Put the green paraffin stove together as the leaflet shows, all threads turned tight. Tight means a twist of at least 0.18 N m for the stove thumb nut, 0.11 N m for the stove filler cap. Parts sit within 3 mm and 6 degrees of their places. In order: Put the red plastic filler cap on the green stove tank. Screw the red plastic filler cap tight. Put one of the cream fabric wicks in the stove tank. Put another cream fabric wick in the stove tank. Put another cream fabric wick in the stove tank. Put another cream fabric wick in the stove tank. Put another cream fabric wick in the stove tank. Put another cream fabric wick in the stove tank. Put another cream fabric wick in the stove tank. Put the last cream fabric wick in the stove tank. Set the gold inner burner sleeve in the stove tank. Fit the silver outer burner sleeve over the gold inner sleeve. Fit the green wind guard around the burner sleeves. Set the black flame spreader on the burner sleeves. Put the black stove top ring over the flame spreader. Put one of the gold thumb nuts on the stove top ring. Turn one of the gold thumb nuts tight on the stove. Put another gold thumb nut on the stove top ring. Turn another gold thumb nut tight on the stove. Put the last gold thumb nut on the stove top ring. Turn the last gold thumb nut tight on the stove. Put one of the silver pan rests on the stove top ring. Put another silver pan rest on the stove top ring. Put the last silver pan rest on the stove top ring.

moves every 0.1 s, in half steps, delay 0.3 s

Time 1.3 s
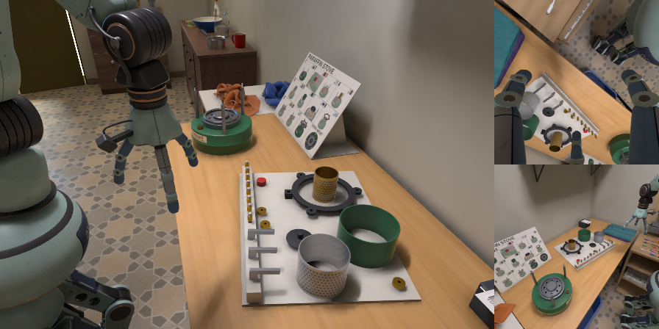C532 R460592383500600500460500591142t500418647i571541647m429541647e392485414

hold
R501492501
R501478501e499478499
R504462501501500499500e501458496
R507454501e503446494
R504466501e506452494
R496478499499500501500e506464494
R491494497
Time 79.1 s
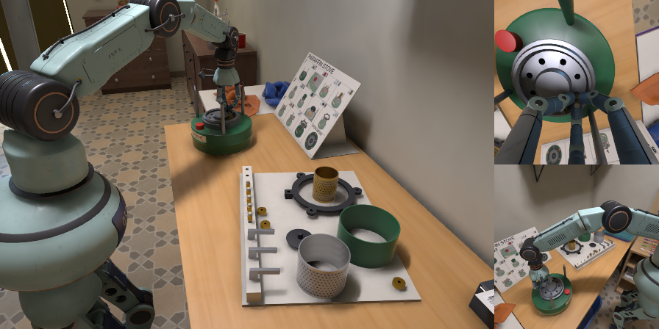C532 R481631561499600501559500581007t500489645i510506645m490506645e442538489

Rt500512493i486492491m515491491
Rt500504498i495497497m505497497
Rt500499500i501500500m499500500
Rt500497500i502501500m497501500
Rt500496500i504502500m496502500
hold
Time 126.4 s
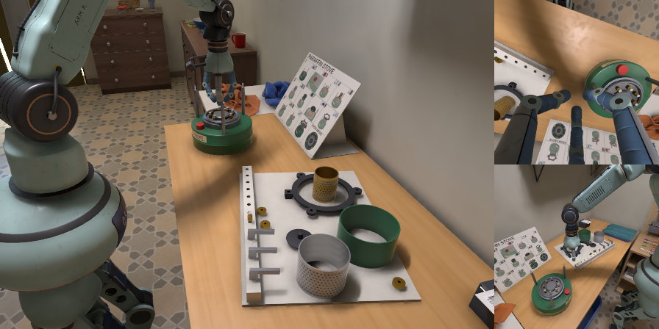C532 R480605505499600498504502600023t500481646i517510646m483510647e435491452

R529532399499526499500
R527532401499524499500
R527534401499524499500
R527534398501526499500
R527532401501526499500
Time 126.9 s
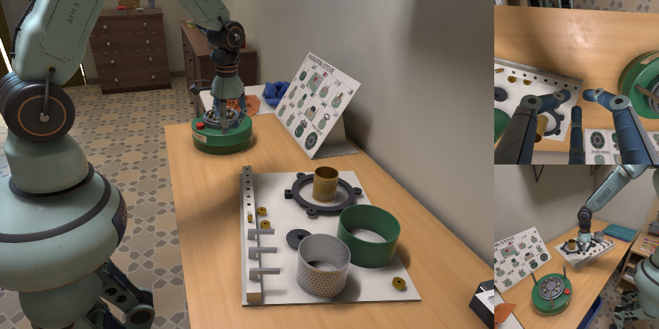C532 R486613480499600498525502597023t500481646i517510646m483510647e438489443

R527532401499526499500
R527532401499524499500
R527534401499524499500
R527532401499526499500
R526530405499524499500
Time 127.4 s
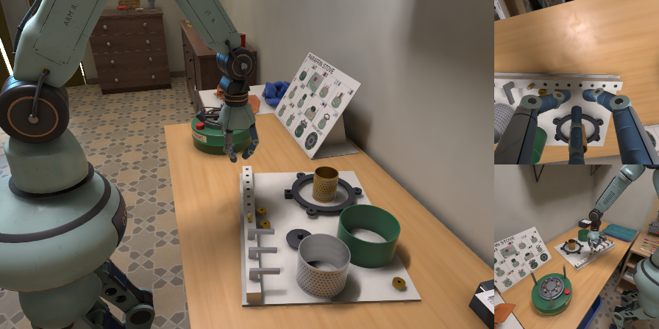C532 R494623450499600500550500587023t500481646i517510646m483510647e447490431

R525528412500522500500
R519522432500516500500
R511516455499512499500
R505508477
hold
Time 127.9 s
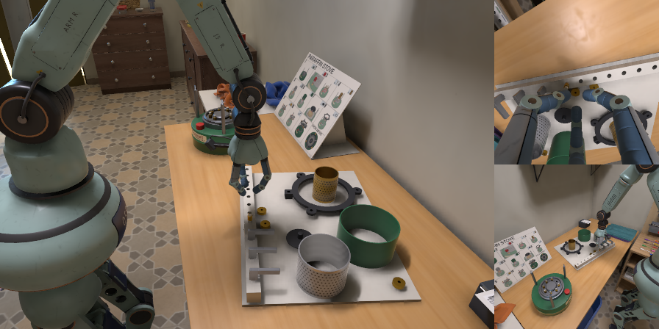C532 R500631425499600501567500575023t500481646i517510646m483510647e455494421

hold
hold
hold
R497516500
R494534500
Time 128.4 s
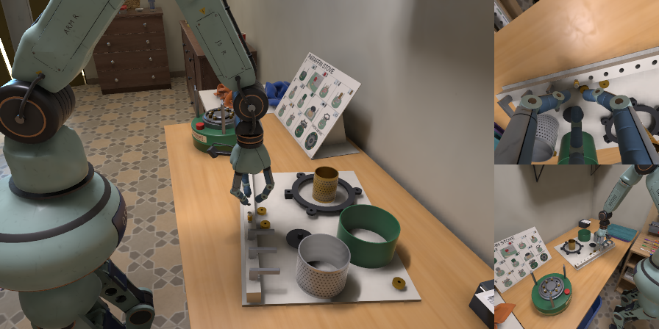C532 R501632422500600500568500573023t500481646i517510646m483510647e456495419

R496548499
R499552499
R500546500
R500534500
R500518500
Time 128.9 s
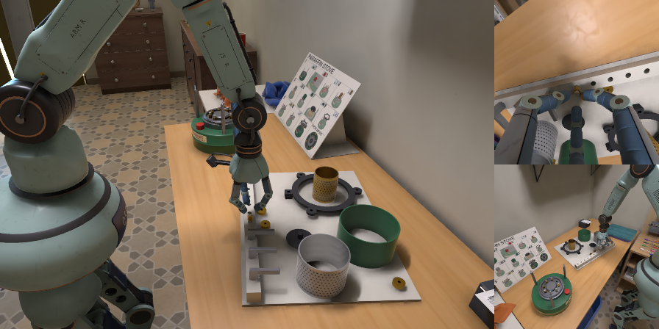C532 R500641422500600500568500573023t500481646i517510646m483510647e462500420

hold
hold
hold
Rt500504501i496498501m505497500
hold
Rt500504500i496498500m505497500
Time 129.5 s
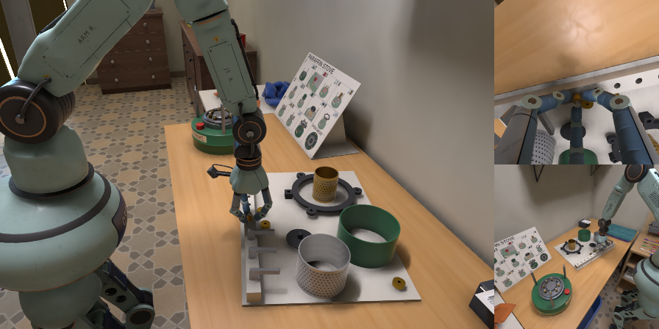C532 R500646422500600500568500573023t500481646i517510646m483510647e465504420

Rt500506500i495497500m505498500
Rt500508497i490494495m510495495
Rt500517490i478487485m522488485
Rt500517489i478487483m522487483
Rt500514492i480489487m519489487
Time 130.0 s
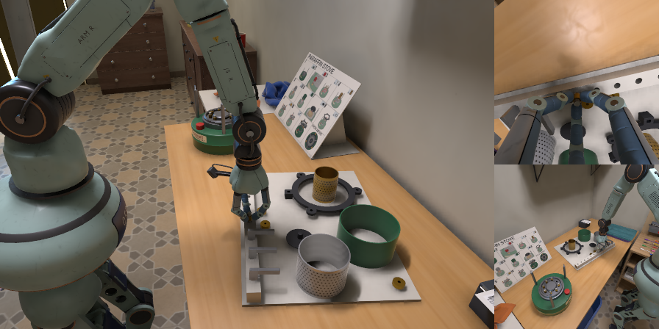C532 R500646422500600500568500573010t500488647i512507647m489506647e465503420

Rt500517490i477487483m523487483
Rt500520488i474486480m526486480
Ri473485479
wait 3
R500488500
R500470500
R499450501
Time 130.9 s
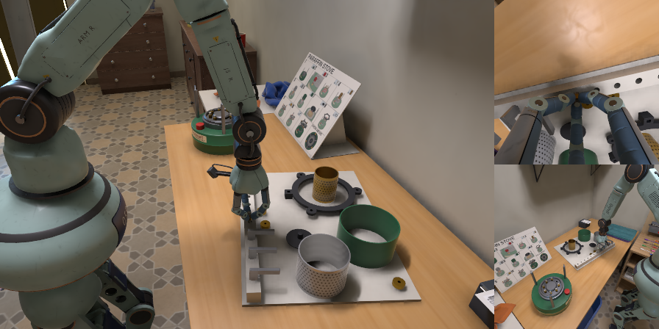C532 R500646422500600500568500573006t500489645i510506646m491505645e465503420

R499432501
R497420514
R493418535
R488424561
R484442582
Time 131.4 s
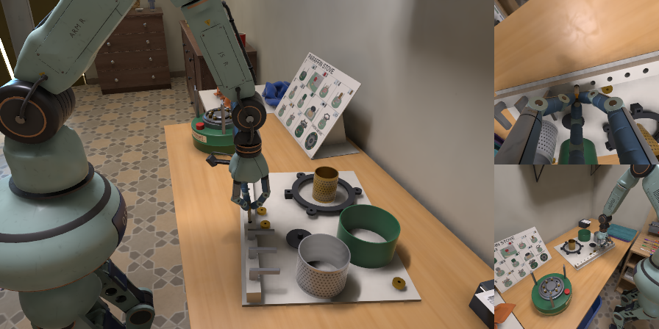C532 R500636423500600500568500573006t500489645i510506646m491505645e458496420

R481456593
R481460596
R480460598
R481462596
R481462596
